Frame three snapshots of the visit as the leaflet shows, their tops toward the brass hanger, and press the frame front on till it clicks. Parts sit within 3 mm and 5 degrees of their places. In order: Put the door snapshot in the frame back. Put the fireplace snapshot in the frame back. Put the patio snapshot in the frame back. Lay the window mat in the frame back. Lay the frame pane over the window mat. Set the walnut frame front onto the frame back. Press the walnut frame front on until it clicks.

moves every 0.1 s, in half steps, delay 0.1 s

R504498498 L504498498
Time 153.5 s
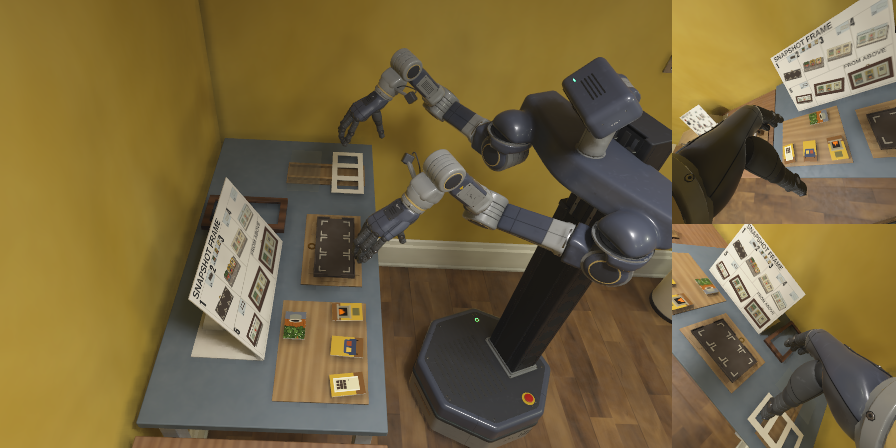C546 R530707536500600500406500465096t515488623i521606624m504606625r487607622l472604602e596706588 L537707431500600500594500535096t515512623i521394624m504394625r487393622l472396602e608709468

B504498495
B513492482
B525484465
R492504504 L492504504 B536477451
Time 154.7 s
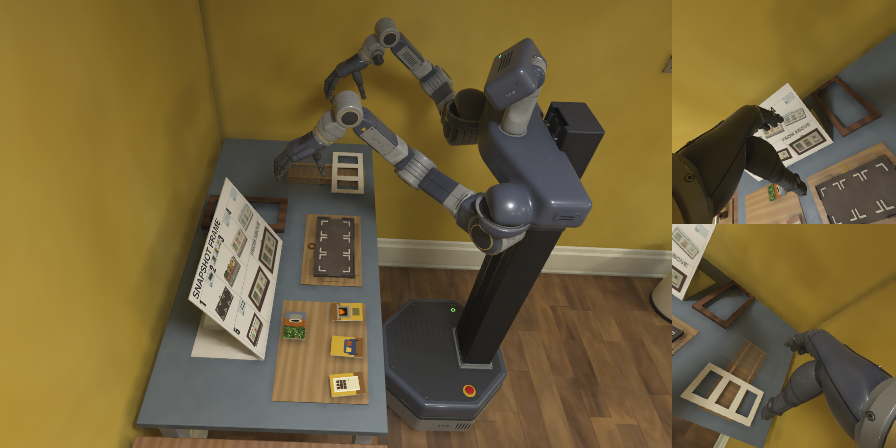C546 R518707598500600499400500501096t515488623i521606624m504606625r487607622l472604602e598706622 L486707497501600499600499499096t515512623i521394624m504394625r487393622l472396602e567709506

hold
hold
hold
hold
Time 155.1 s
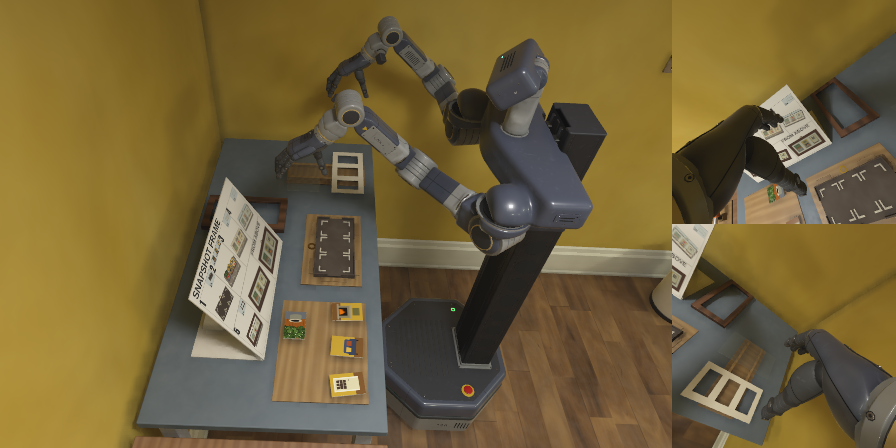C546 R520706596500600500400500501096t515488623i521606624m504606625r487607622l472604602e598706622 L488706496500600500600500499096t515512623i521394624m504394625r487393622l472396602e567709506

hold
hold
hold
E502501
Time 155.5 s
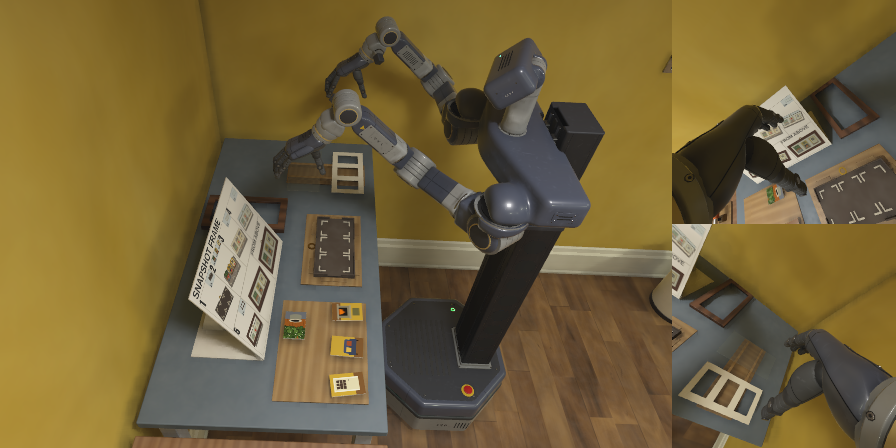C546 R519707597500600500400500501096t515488623i521606624m504606625r487607622l472604602e598706622 L487707497500600500600500499096t515512623i521394624m504394625r487393622l472396602e566709506

E519505
R500500500 E546511
E571517
E578519
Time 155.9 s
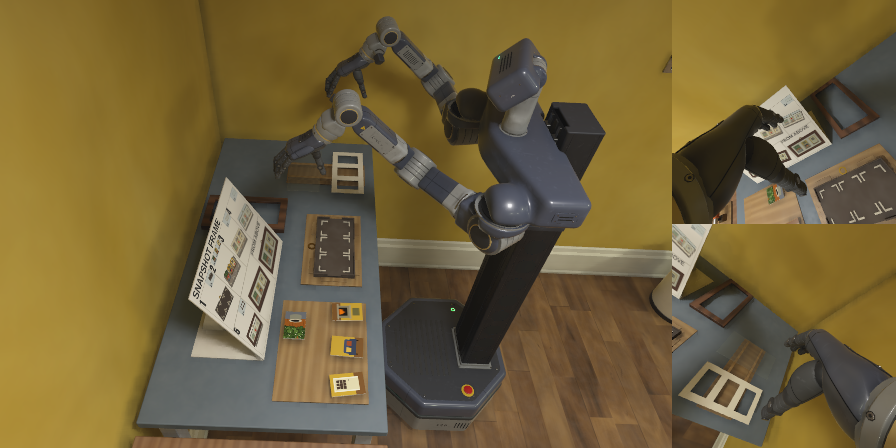C546 R518707597500600500400500501096t515488623i521606624m504606625r487607622l472604602e598706622 L487707497500600500600500499096t515512623i521394624m504394625r487393622l472396602e566709506

E561515
hold
hold
hold
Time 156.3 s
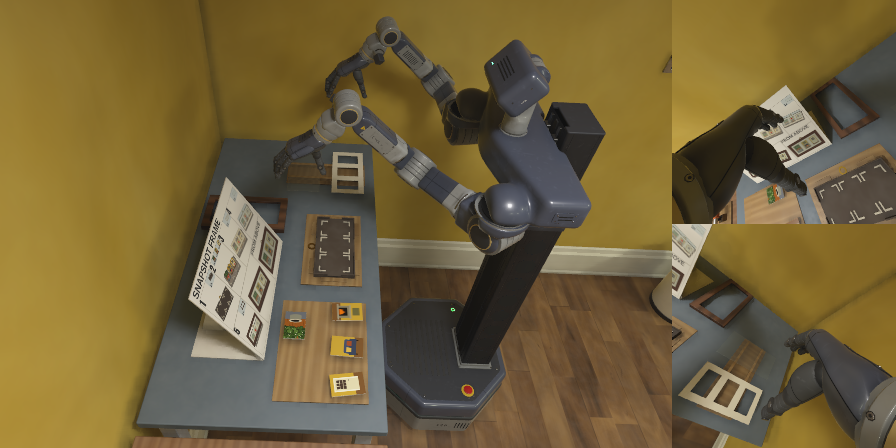C546 R519707597500600500400500501096t515488623i521606624m504606625r487607622l472604602e598706622 L487707496500600500600500499096t515512623i521394624m504394625r487393622l472396602e566709506

hold
L502500498
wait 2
L502500496
L498508488
L490522472500502498500e478522482
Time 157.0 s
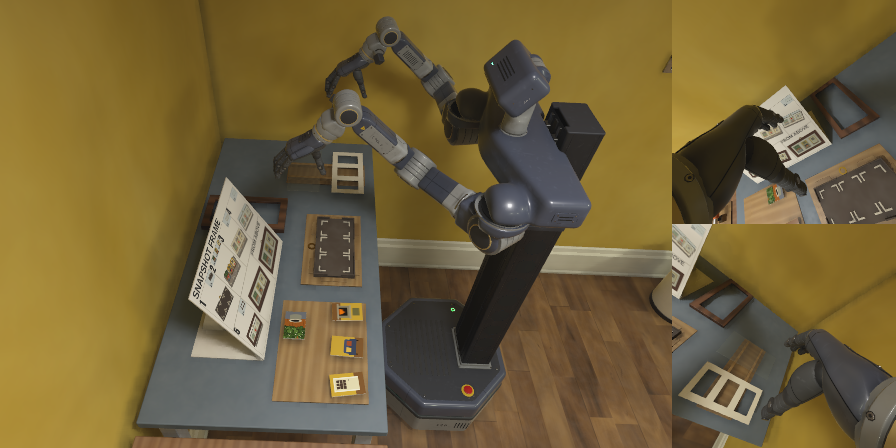C546 R518707597500600500400500501096t515488623i521606624m504606625r487607622l472604602e598706622 L487707497500600500600500499096t515512623i521394624m504394625r487393622l472396602e566709506

L483538456e470540472
L479550438500502498500e463550463
R502498496 L477560422500504498500e459560451
L480570406502506498500e457570437
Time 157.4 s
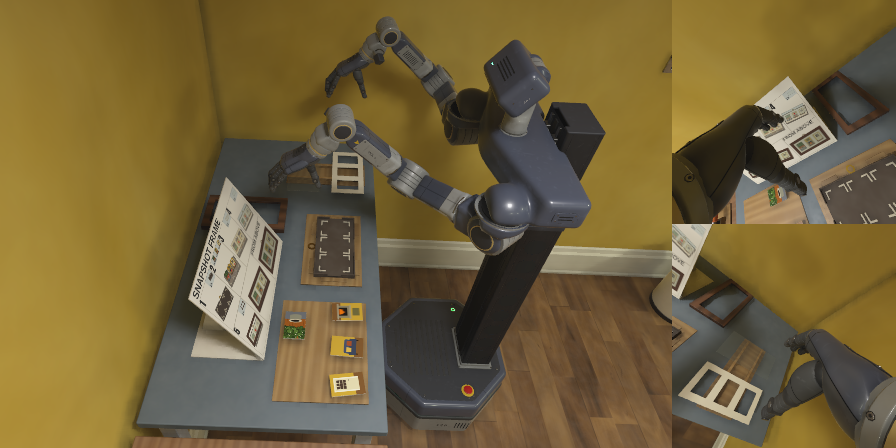C546 R518707597500600500400500501096t515488623i521606624m504606625r487607622l472604602e598706622 L483716486502600499600498497096t515512623i521394624m504394625r487393622l472396602e558720497

L486578394502508498500e461580423
L494582386500508500500e469586412
L506584380500510500500e480588406
L520582380500512500500e494586402
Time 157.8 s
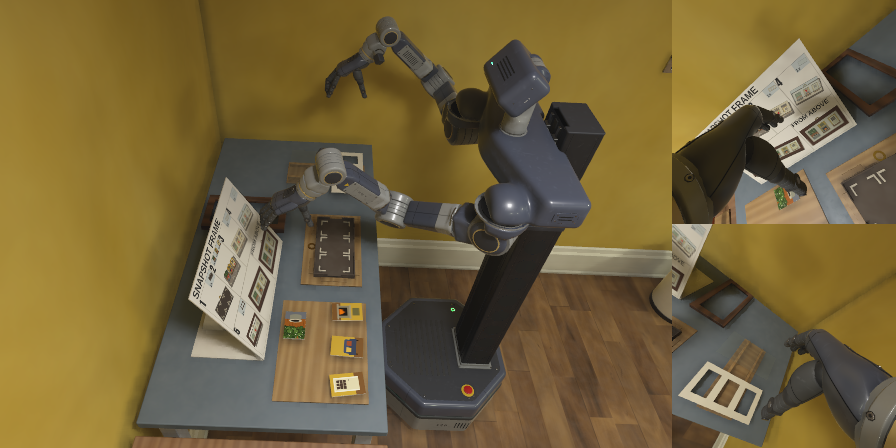C546 R518707597500600500400500501096t515488623i521606624m504606625r487607622l472604602e598706622 L480731466503600499600497492096t515512623i521394624m504394625r487393622l472396602e553733484

L532578383500514500500e508580402
L544574391500514500500e520574406
L552566403502514502500e531568415
L557558419502514502500e539560427
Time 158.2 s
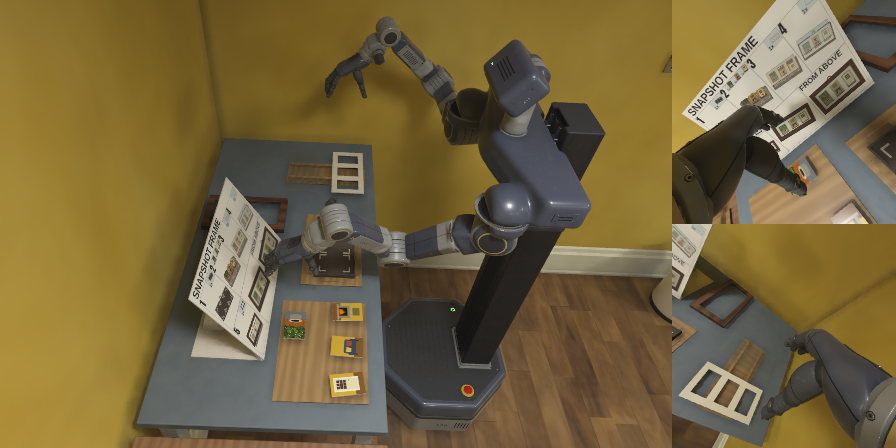C546 R519707597500600500400500501096t515488623i521606624m504606625r487607622l472604602e598706622 L488751439502600499598497481096t515512623i521394624m504394625r487393622l472396602e556755459

L555548435502512502500e541548439
L551538449502512502500e541538451
L545530463500510502500e535528465
L534522473500506500500e526520478
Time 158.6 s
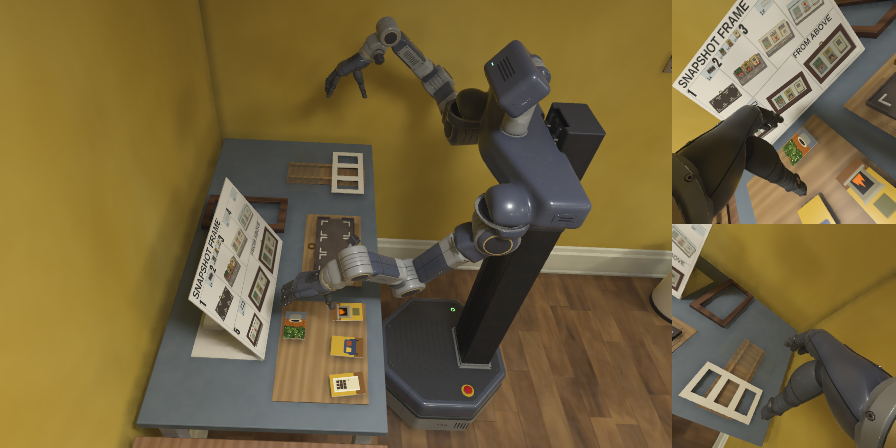C546 R519707597500600500400500501096t515488623i521606624m504606625r487607622l472604602e598706622 L499760426500600500596500472096t515512623i521394624m504394625r487393622l472396602e565764448

L522512484502504500500e514510486
hold
hold
hold
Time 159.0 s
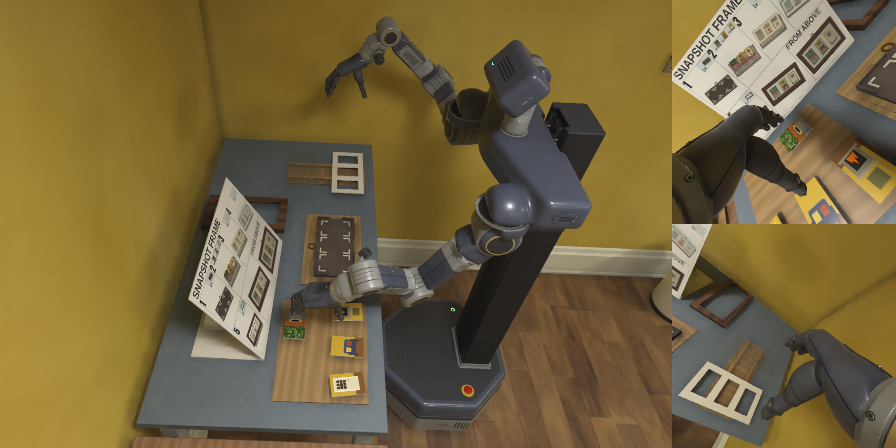C546 R518707597500600500400500501096t515488623i521606624m504606625r487607622l472604602e598706622 L503763423500600500595500469096t515512623i521394624m504394625r487393622l472396602e567765446

hold
Li499500500m500513500r500505501
Li497500500m500539491r500528499l501515506
L502500498i495500500m501556468r501560477l505546502
Li495500500m502546454r502558452l507563477
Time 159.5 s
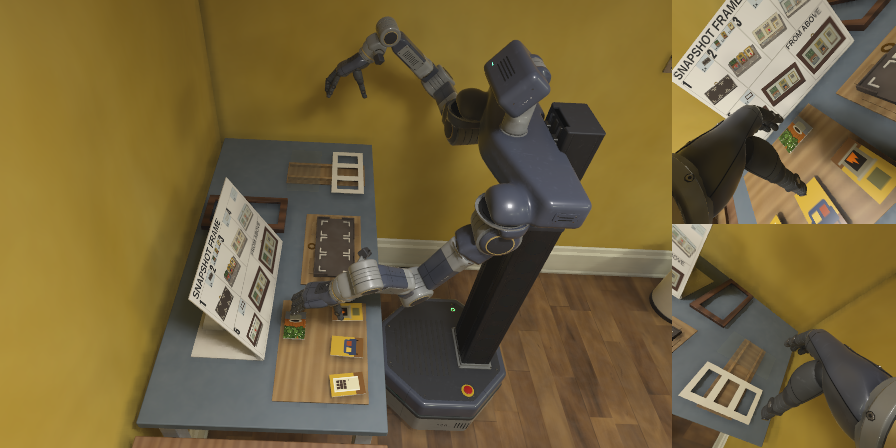C546 R519707597500600500400500501096t515488623i521606624m504606625r487607622l472604602e598706622 L503763423500600500595500469089t515512623i519394624m504422621r487413622l473405607e567765446

Lm502522461r505533448l506546454
Ll504518458
Lm500501493r500500489l500500480
Lm500500498r500500497l501500496
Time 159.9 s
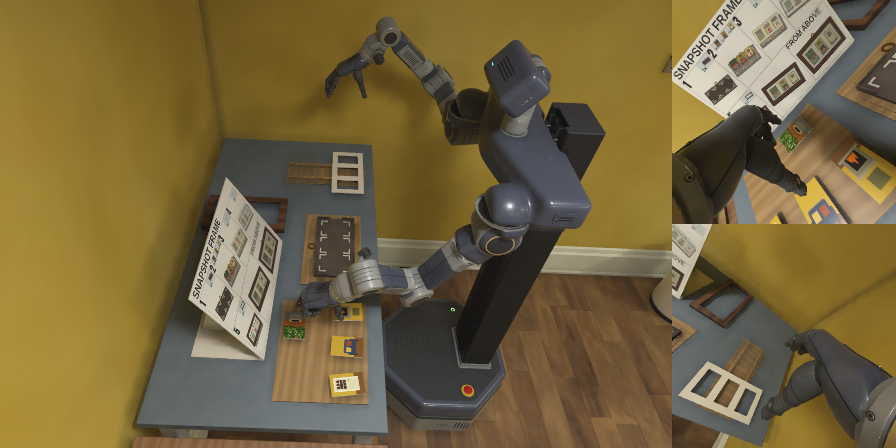C546 R519707597500600500400500501096t515488623i521606624m504606625r487607622l472604602e598706622 L503763423500600500595500469072t515512623i515395624m506456576r490460568l479462563e567765446

Ll501500498
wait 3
Rt500497499i500504498m500501499
Rt500490495i500512494m500508496r500504498l500502499
Rt500482489i500517490m500516490r500512493l499507495
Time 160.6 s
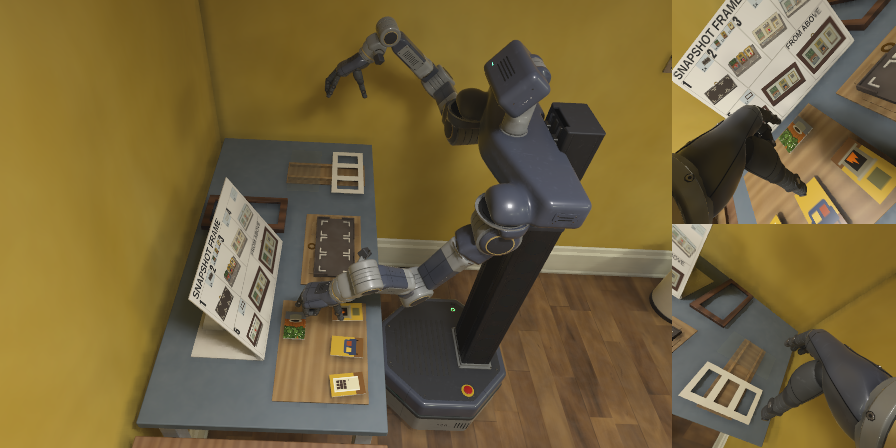C546 R519707597500600500400500501096t515484622i521608623m504608624r487608621l472605602e598706622 L503763423500600500595500469072t515512623i515395624m506456575r490460566l479461560e567765446

Rt500480486i500521484m500517488r500516490l499511491
Rt500486489i500516488m500515488r500516488l498517484
Rt498493494i500511490m500510492
Rt497498497i500504495r500508493
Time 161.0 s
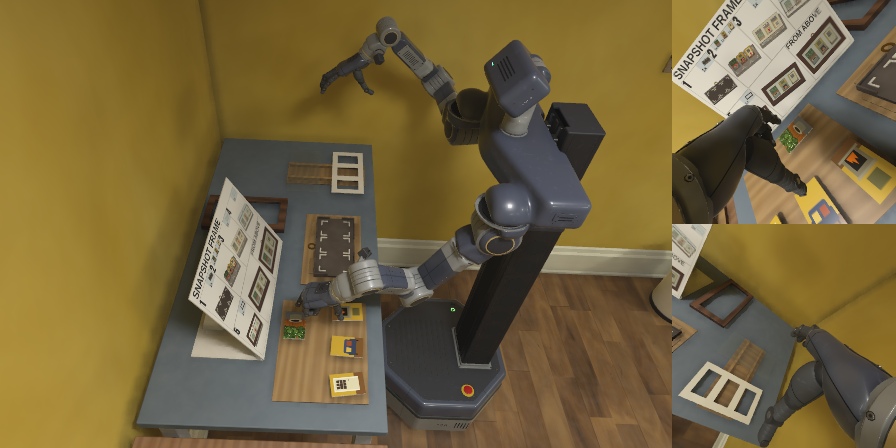C546 R519707597500600500400500501096t515465608i521628610m504627611r487625610l471617592e598706622 L503763423500600500595500469072t515512623i515395624m506456575r490460566l479461560e567765446

Ri500501498l499505494
Rt502499498
Rt503499499l499504496
hold
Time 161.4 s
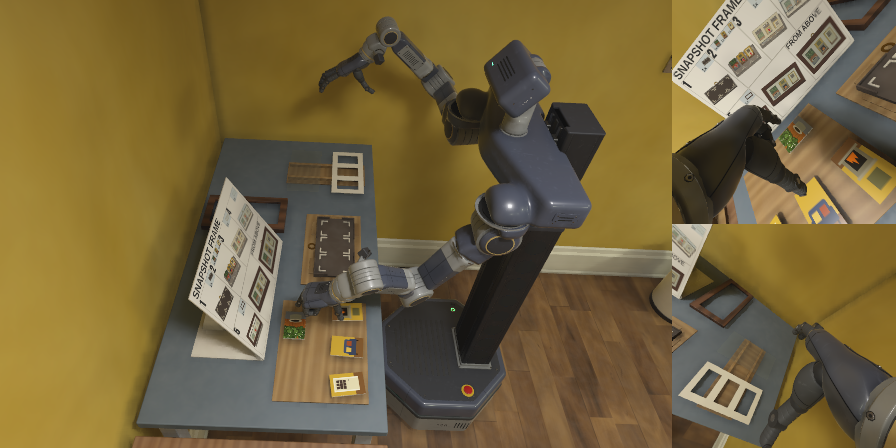C546 R519707597500600500400500501096t515464606i521630607m504630608r487630605l470623586e598706622 L503763423500600500595500469072t515512623i515395624m506456575r490460566l479461560e567765446

hold
hold
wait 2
R504516496t500507507i500491508m500491508r500492507l502494507 L508500486500510500500t500492502i500514502
R506534494t500510509i500494505m500495504r500494505l502495506 L516502472500520500500t500488502i500517502
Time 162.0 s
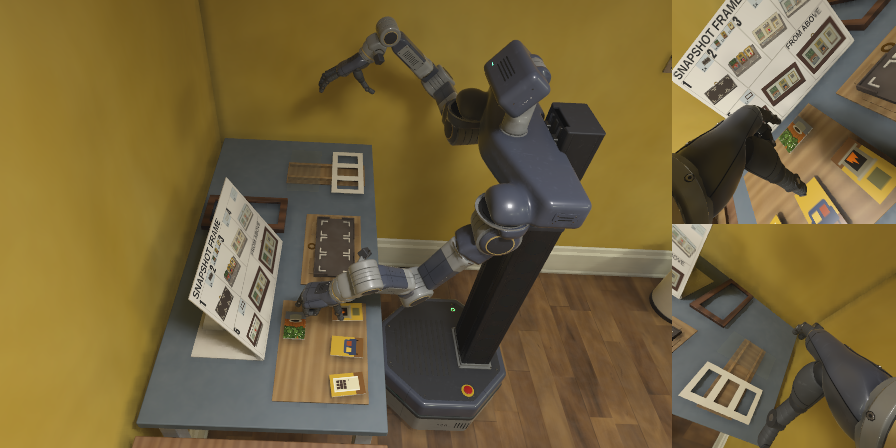C546 R519707597500600500400500501096t515464606i521630607m504630609r487630605l469625584e598707622 L503763423500600500595500468072t515512623i515395624m506456575r490460566l479461560e567765445

R508552492498500500500t500509506i500494503m500497501r500494505l501495505 L521504460500528500500t500488501
R510562490t500499499i500495503m500496502r500497502 L523502452500534502500t500490500i500504500e493496448
R508562490t500499500m500496504r500495504l501496504 L523502450500534502500t500496500i500505500m500500499l500499499e517504410
R508556492l501499502 L523506454500532500500t500479500i501523498m500500497r500499498l500500498e536506393
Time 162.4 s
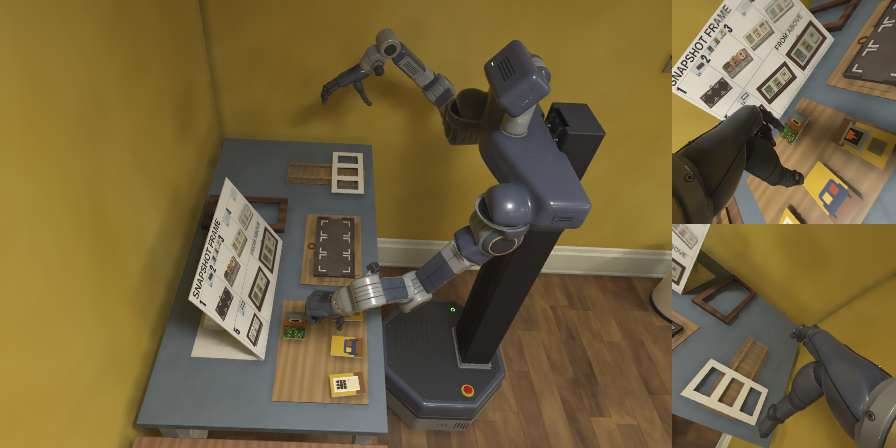C546 R520717596500600499400500501096t515472613i521622613m504624613r487623611l471618590e601715621 L506763416500600500587500451050t515498625i515411626m506456575r490460566l479461560e565764439

R508554492498500500500t500503502i500497502m500496503l501498503 L523508458500530498500t500496500i500504500m500500499r500499500l500500499e540500401
R508556492t500503502 L523508456500532500500t500502499i500492500m500500501r500500501e537492409
R508572492t500504502i501500500m500499500e528552482 L527510446502540500500e542480401
R510590490498500502500t500515506i500493503m500495501e536564473 L535514431502550500500e548466389
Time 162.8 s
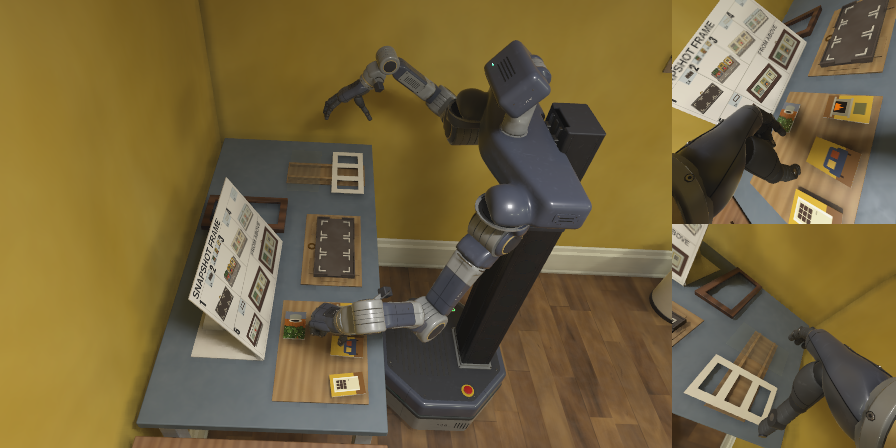C546 R521732594500600498400500501096t515474615i521618616m504619618r487619614l472616594e607727618 L512765405500600499570500428042t515492625i515415626m506456574r490460566l479461559e576763412

R512600490t500501500i500500501m500500501e539572465 L539520423500556500500e548456393
R512602490498500500500t500507503i500497501m500498501e539572459 L539526425500556500500e542450405
R512600490498500500500t500494498i500503499m500502500e537568455 L533530437502550500500e533452427
R510600492498500500500e537564451 L525534452502542500500e521460450
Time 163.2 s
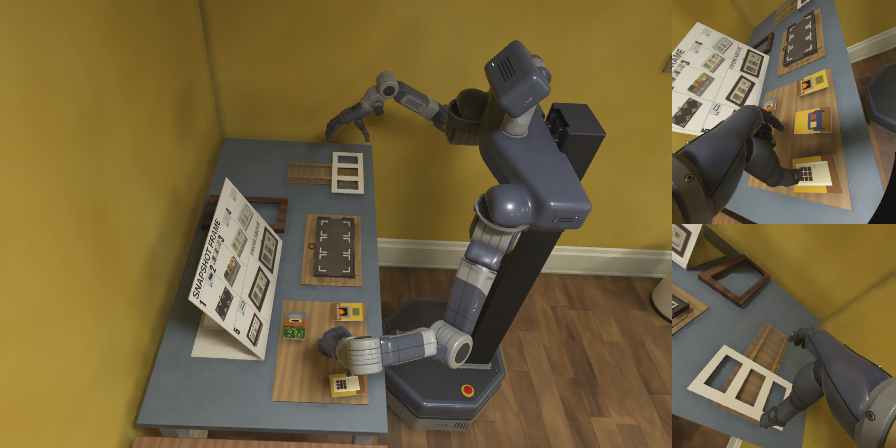C546 R523754592500600496400500501096t515481618i521615618m504617618r487619614l472616594e616743609 L519770389500600500536500407047t515495624i515411626m506456574r490460566l479461559e585753392

R508592494498500500500e533554451 L516534472500532500500e511470468
R506580494e527544456 L508528486498524500500e508478478
R506562496t500499499e519532466 L504516496498514500500e502488488
R504542500498500502500
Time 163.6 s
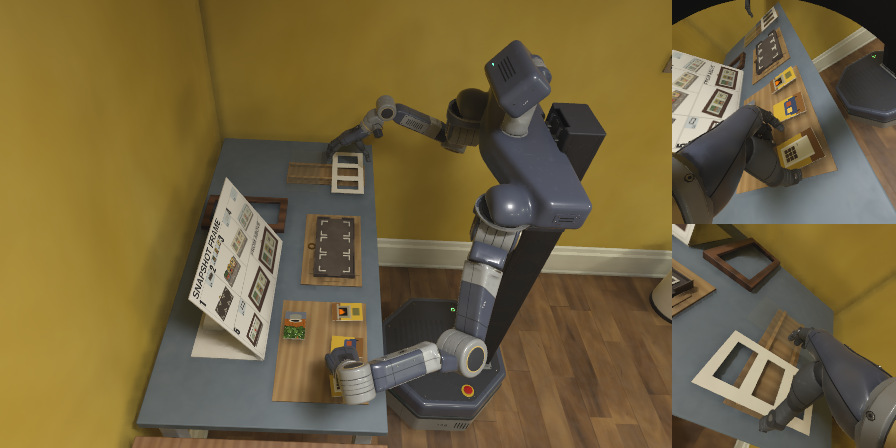C546 R524771590500600495400500501096t515476617i521617617m504618618r487619614l472616594e621751601 L522777384500600500515500401047t515495624i515411626m506456574r490460566l479461559e587748387

R502522502
R502508500500500500500 L502498500
hold
hold
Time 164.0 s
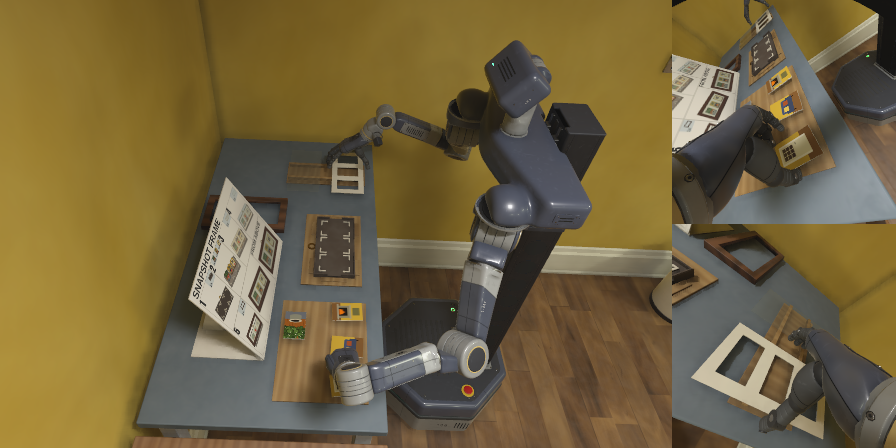C546 R524778590499600494400499501096t515476616i521617617m504618618r487619614l472616594e623754598 L522777383500600499513499401047t515495624i515411626m506456574r490460566l479461559e587748387

hold
hold
R504498502
L502498502
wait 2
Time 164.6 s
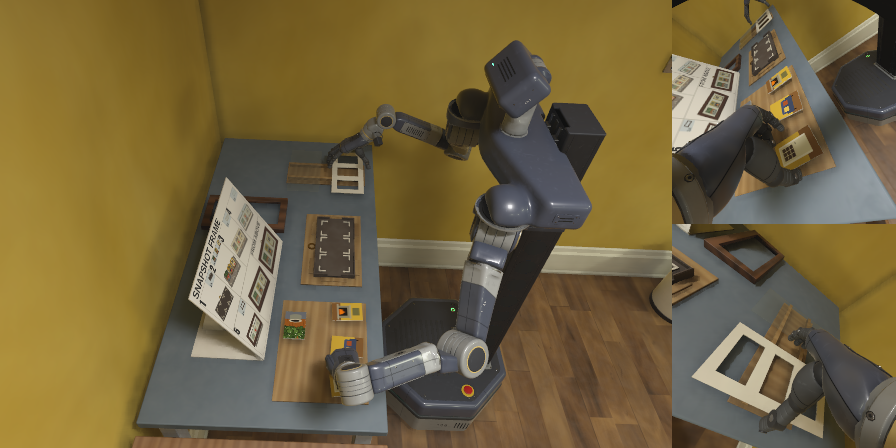C546 R525777590499600494400499501096t515476616i521617617m504618618r487619614l472616594e623754598 L522777384500600499513499401047t515495624i515411626m506456574r490460566l479461559e587748387

L504508502
L504518504502500500500e508502498
L502522504e510498496
R502498500 L502520502500502502500e508498496
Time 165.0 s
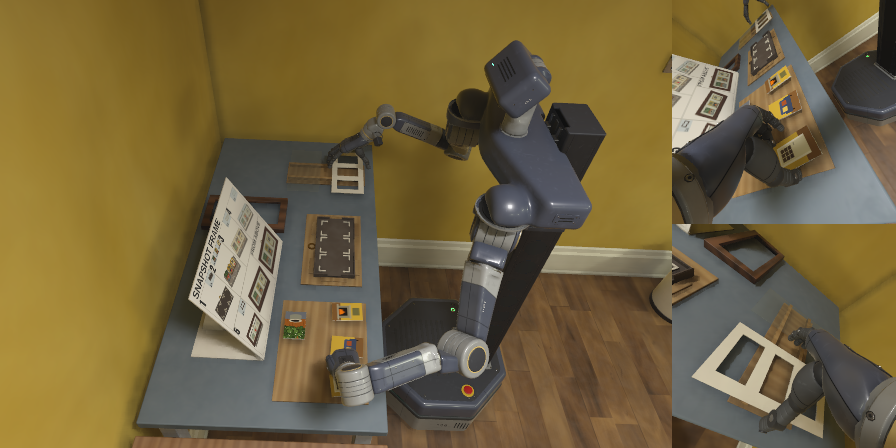C546 R525777590499600494400499501096t515476616i521617617m504618618r487619614l472616594e623754598 L523779384500600500513500401047t515495624i515411626m506456574r490460566l479461559e588748387

L502520500500502502500e508498498
L502518500e506498496
L502510500
hold
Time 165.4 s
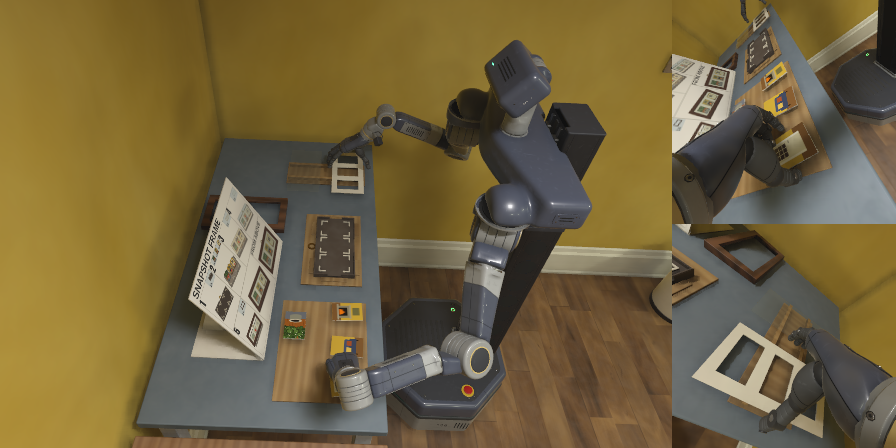C546 R525777590499600494400499501096t515476616i521617617m504618618r487619614l472616594e623754598 L522784384500600500513500401047t515495624i515411626m506456574r490460566l479461559e590748386

hold
Lt500495500i500503500
Lt500494500i500504500
Lt500494500i500504500
Lt500495500i500504500
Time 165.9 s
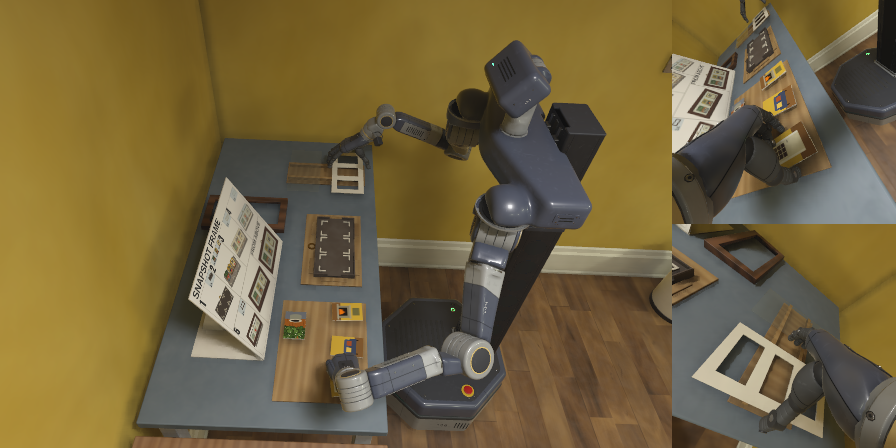C546 R525777590499600494400499501096t515476616i521617617m504618618r487619614l472616594e623754598 L523784384500600500513500401040t515490624i515415626m506456574r490460566l479461559e590748386

Lt500496500i500504500
Lt500497500i500504500
Lt500501500i500501500
Lt500499500i500502500m500500498r500500498l500500499
Lt500497500l500499498
Lm500500497r500500497
Li500502500
Li500503500r500499498l500500499
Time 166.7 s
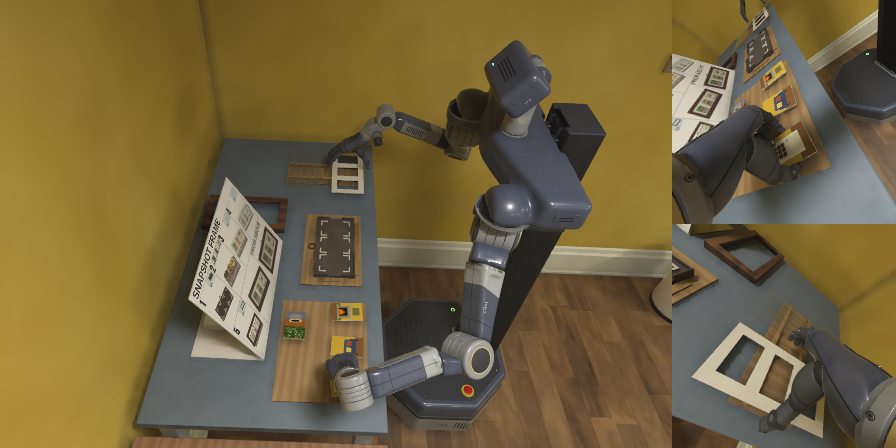C546 R525777590499600494400499501096t515476616i521617617m504618618r487619614l472616594e623754598 L523784384500600500513500401036t515488624i515417626m506456572r490460564l479460557e590748386

Lm500500499
L502496502
L502486506e504490492
L500476512e508482484
L499472534e512484484
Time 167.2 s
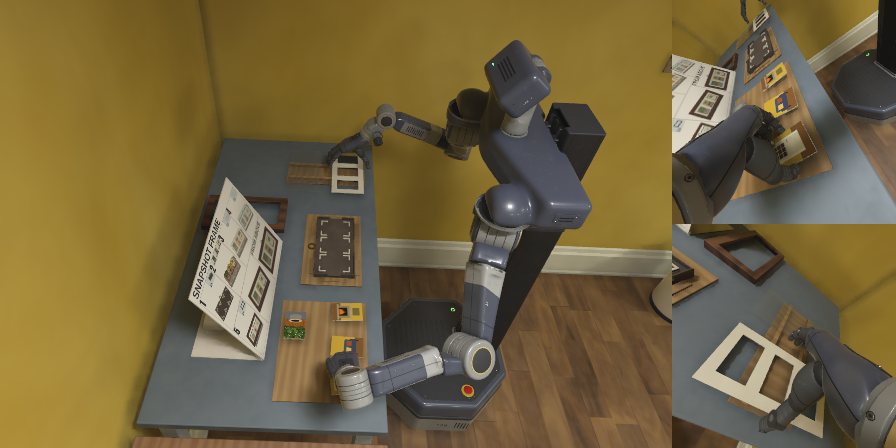C546 R525777590499600494400499501096t515476616i521617617m504618618r487619614l472616594e623754598 L522782385500600500512500401036t515488624i515417626m506456570r490459562l478460557e591746384

L499474560500502500500e514488486
L497478584502504500500e510496494
L496482598e502510508
L496488604502502500500e494520518
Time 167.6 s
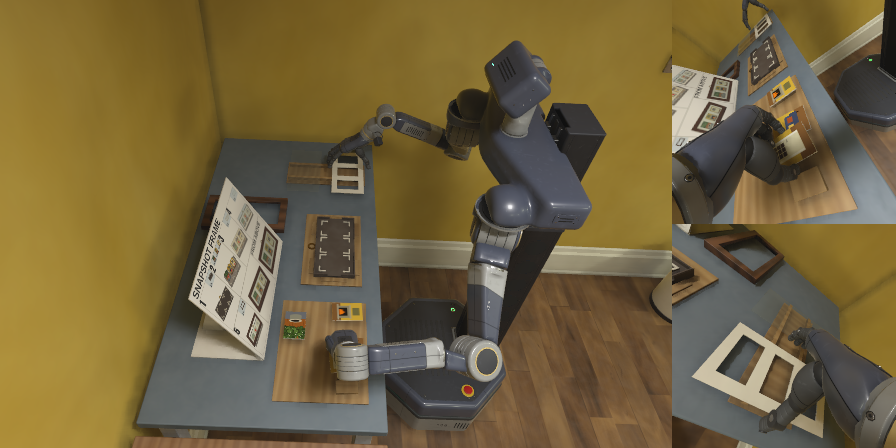C546 R525777590499600494400499501096t515476616i521617617m504618618r487619614l472616594e623754598 L522777399500600500511500401036t515488624i515417626m506456570r490459562l478460557e593745382

L498490604500504500500e486520520
L496492602e482518520
L496492602502502502500e478516520
L496494604502504502500
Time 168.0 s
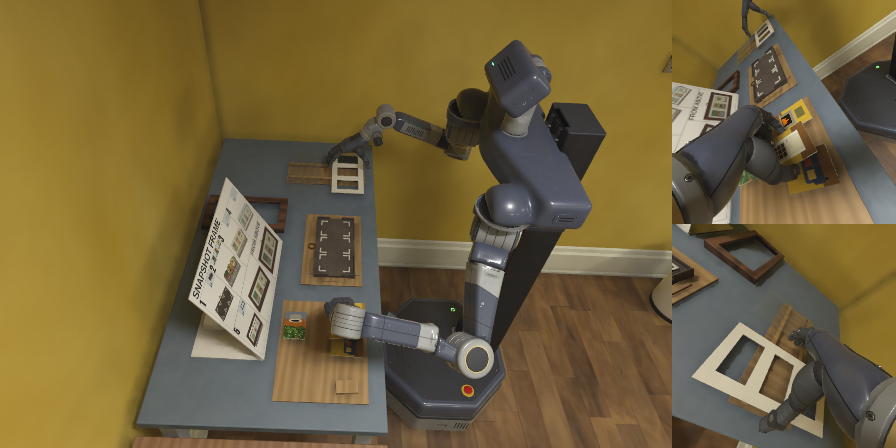C546 R525777590499600494400499501096t515476616i521617617m504618618r487619614l472616594e623754598 L520775422500600500509500400036t515488624i515417626m506456570r490459562l478460557e590749386

L496496604
L496496604500502500500
L496496602500504500500
L496496602e456500523
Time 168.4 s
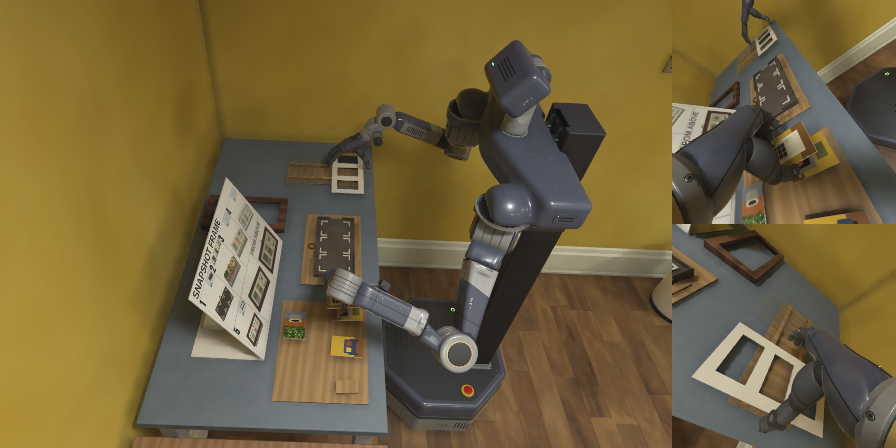C546 R525777590499600494400499501096t515476616i521617617m504618618r487619614l472616594e623754598 L518775447500600500506500400036t515488624i515417626m506456570r490459562l478460557e581752393

L498498604502502500500e454500527
L498498602502502500500e453506539
L496498602502504502500
L496498602
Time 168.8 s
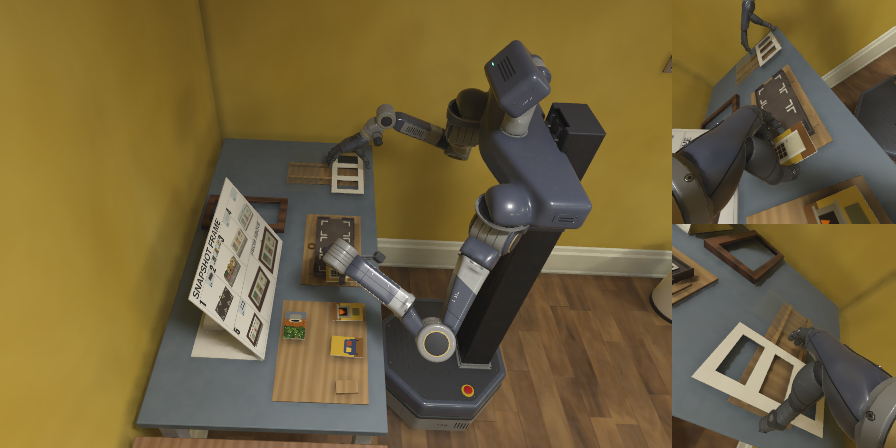C546 R525777590499600494400499501096t515476616i521617617m504618618r487619614l472616594e623754598 L517774470500600501503501400036t515488624i515417626m506456570r490459562l478460557e571752400

L496498602500502502500
L496498602500502500500
L496500602502504500500
L496500602e447482553
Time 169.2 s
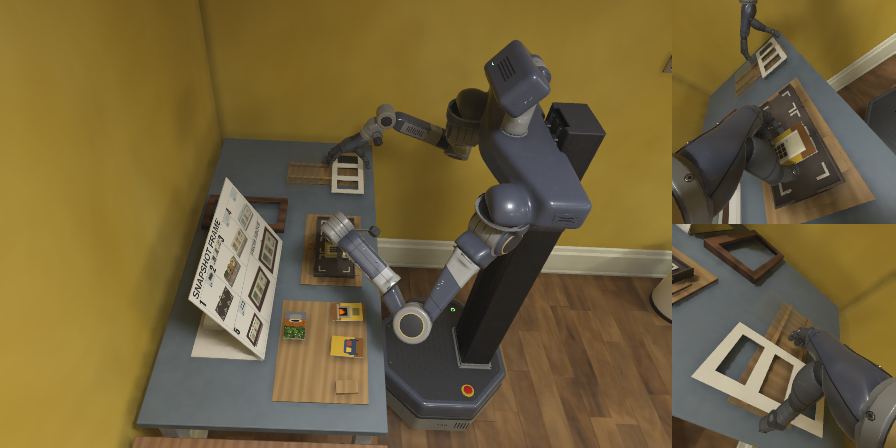C546 R525777590499600494400499501096t515476616i521617617m504618618r487619614l472616594e623754598 L516774493501600500501500400036t515488624i515417626m506456570r490459562l478460557e558750411

L496502600500502502500e449478555
L495502590500502502500
L495504578502502502500
L497506558
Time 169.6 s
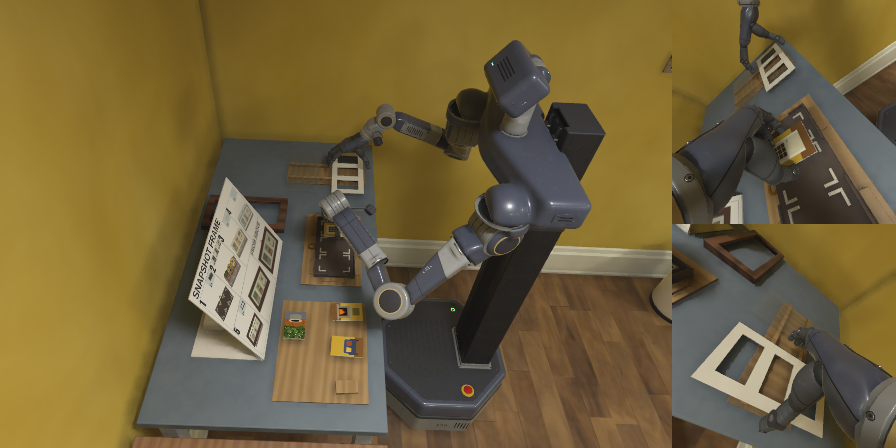C546 R525777590499600494400499501096t515476616i521617617m504618618r487619614l472616594e623754598 L515775513500600500499500400036t515488624i515417626m506456570r490459562l478460557e549746424

L499508536
L500504516
hold
L502498498
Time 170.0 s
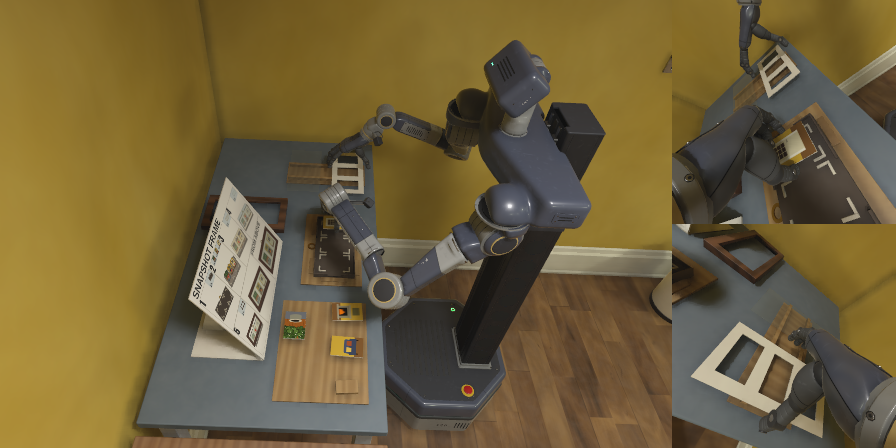C546 R525777590499600494400499501096t515476616i521617617m504618618r487619614l472616594e623754598 L514776519500600500499500400036t515488624i515417626m506456570r490459562l478460557e547746427

hold
L502498498500502500500
hold
L500506498500500506500
L500516500500500514500
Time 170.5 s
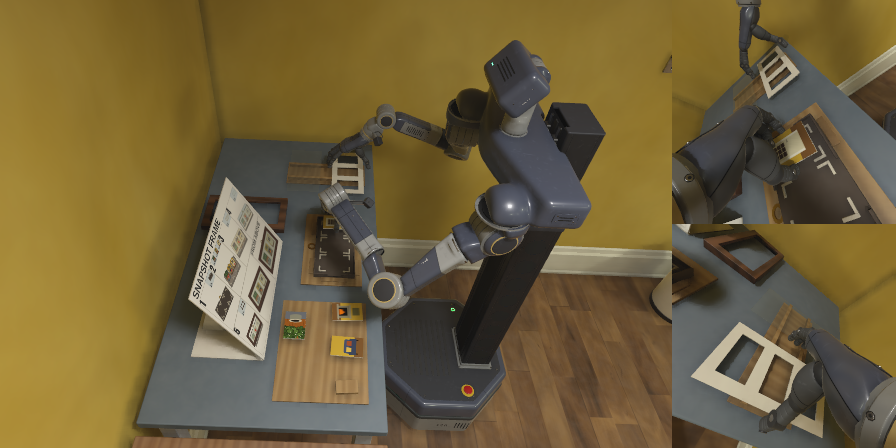C546 R525777590499600494400499501096t515476616i521617617m504618618r487619614l472616594e623754598 L514776519499600501499501400036t515488624i515417626m506456570r490459562l478460557e547746428

L502522500500502516500
L502522500500502516500
L500518500500500512500
L500510500
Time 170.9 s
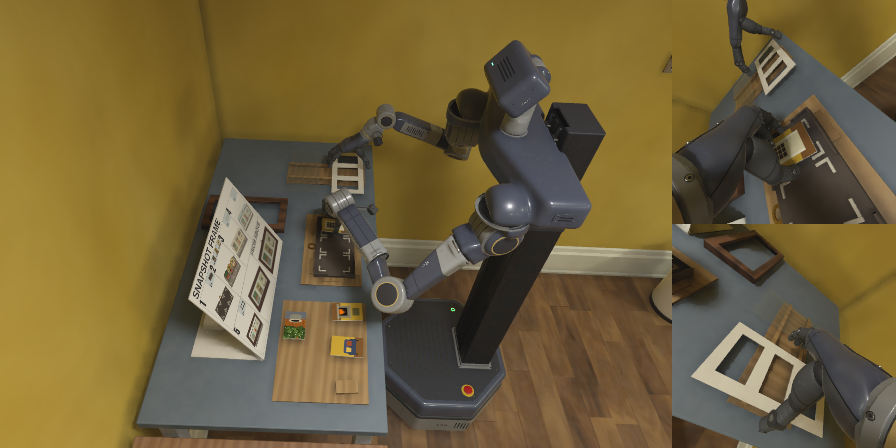C546 R525777590499600494400499501096t515476616i521617617m504618618r487619614l472616594e623754598 L513781519488599500498500400036t515488624i515417626m506456570r490459562l478460557e550748426

L504506498
L506502498
L506498498
L506498498
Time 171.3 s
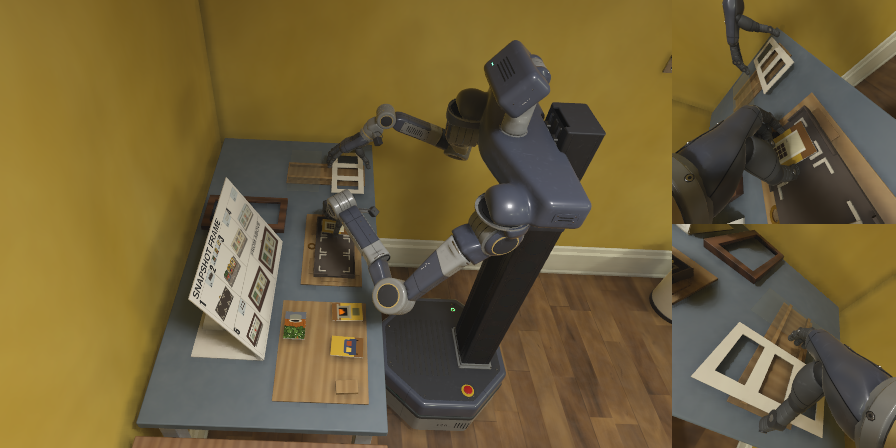C546 R525777590499600494400499501096t515476616i521617617m504618618r487619614l472616594e623754598 L514782519487599500498500400036t515488624i515417626m506456570r490459562l478460557e551750426

Lt500499500i500501500
Lt499500500i499500500
Lt500502500i500498500
Lt500503500i500497500
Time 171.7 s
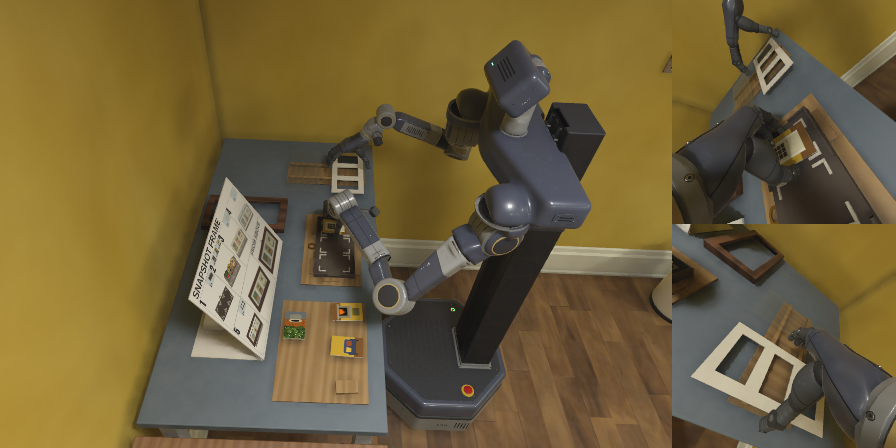C546 R525777590499600494400499501096t515476616i521617617m504618618r487619614l472616594e623754598 L514782519487599500498500400037t514488624i514417626m506456570r490459562l478460557e551750426

Lt500503500
Lt500503500m500500501r500500501l500500501
Lm500500502r500500502l500500502
L502500498m500500503
Lr500500502
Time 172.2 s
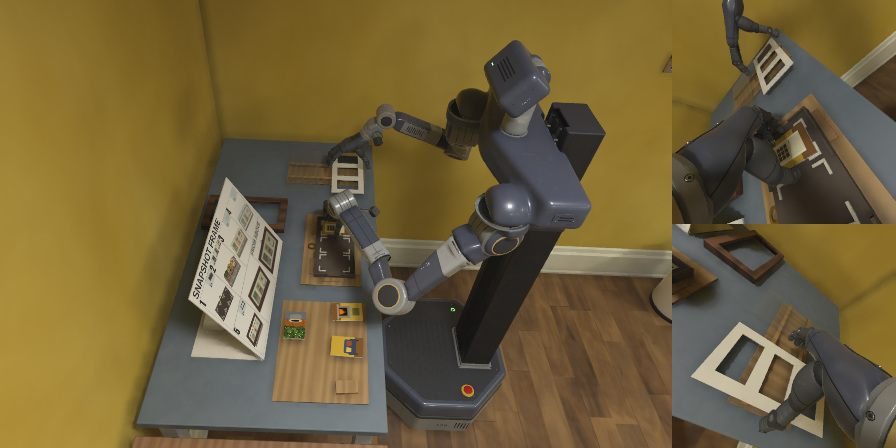C546 R525777590499600494400499501096t515476616i521617617m504618618r487619614l472616594e623754598 L514782519487599500498500400042t515492624i515414626m506456572r491459564l478460558e551750426

Lm500500502l501500501
Lr500501501
hold
hold
L502498496
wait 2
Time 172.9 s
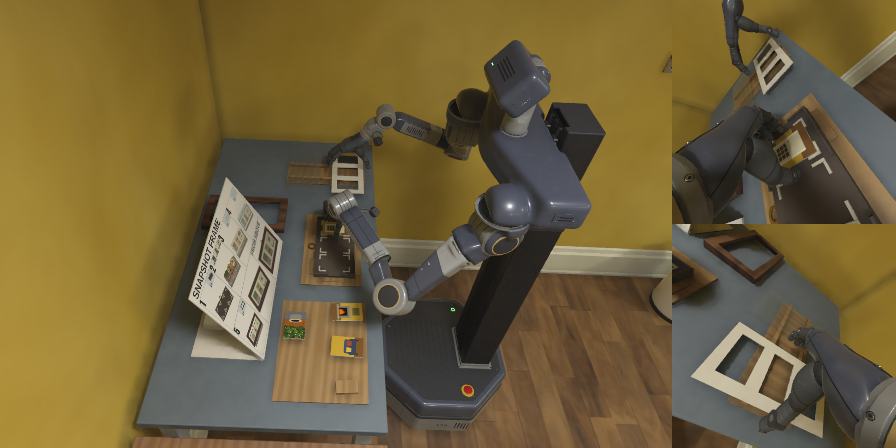C546 R525777590499600494400499501096t515476616i521617617m504618618r487619614l472616594e623754598 L514782519487599500498500400042t515492624i515414626m506456574r491460566l479461559e551750426

hold
L502486498500496500500
L504472494500488500500t500503500i500497500e492488494
L504468484500474498500
L504470470500458498500
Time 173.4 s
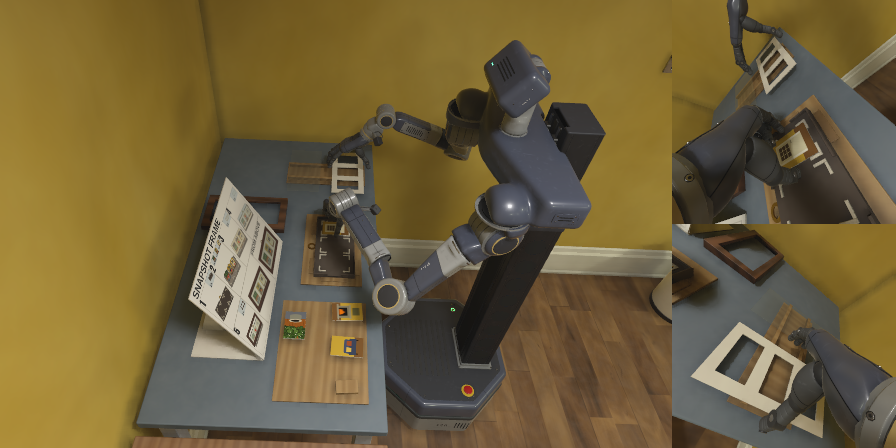C546 R525777590499600494400499501096t515476616i521617617m504618618r487619614l472616594e623754598 L514779518487599499505500400044t515493624i515412626m506456574r491460566l479461559e551749424

L505476458500448498500
L507482450502442498500
L507488446502440498500
L505492446500440498500
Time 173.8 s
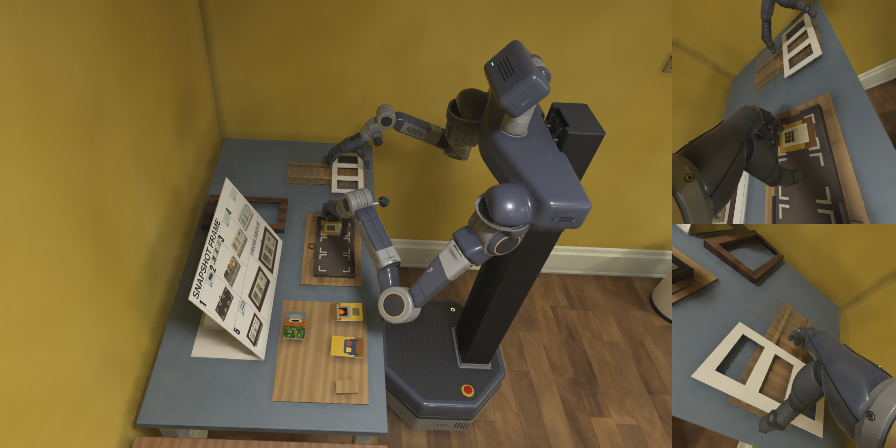C546 R525777590499600494400499501096t515476616i521617617m504618618r487619614l472616594e623754598 L515774508490599496543501410046t514495624i515411626m506456574r491460566l479461559e558754419

L505494446500440498500
L505494444500440498500e528520494
L507496444502440498500e526518496
L507498444502440498500
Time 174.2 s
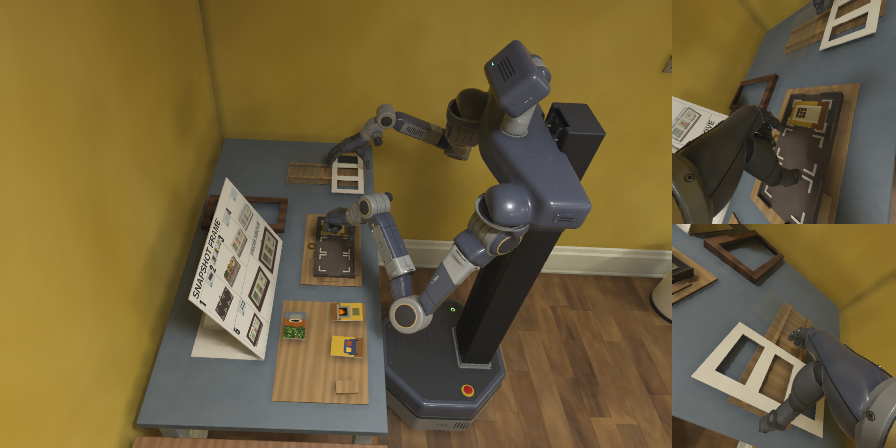C546 R525777590499600494400499501096t515476616i521617617m504618618r487619614l472616594e623754598 L516773497494600494578501438046t514495624i515411626m506456574r491460566l479461559e564759418

L507500442500440498500
L505500442500440498500
L505500444500440498500
L507500444500440498500
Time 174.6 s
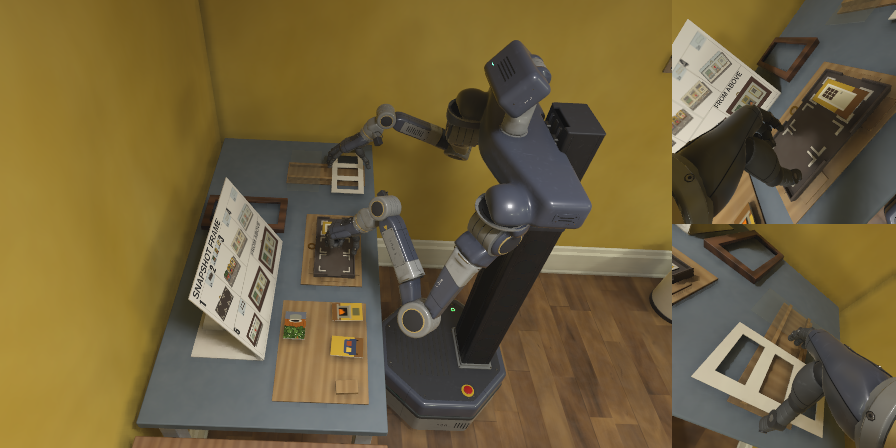C546 R525777590499600494400499501096t515476616i521617617m504618618r487619614l472616594e623754598 L517773484498600494598501479046t514495624i515411626m506456574r491460566l479461559e570763420

L507502444502440498500e510508508
L507502444502442500500e508506506
L507502450500448500500
L505502458500454500500
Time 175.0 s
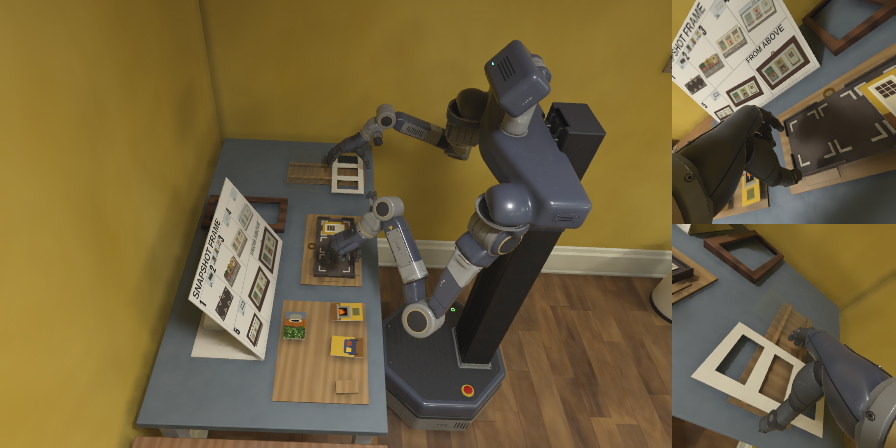C546 R525777590499600494400499501096t515476616i521617617m504618618r487619614l472616594e623754598 L519773473501600496597500523046t514495624i515411626m506456574r491460566l479461559e572765422

L501498464500460500500e531528550
L503500468500466500500e559544585
L508506470500470498500e559538583
L508504472498472500500e545522565
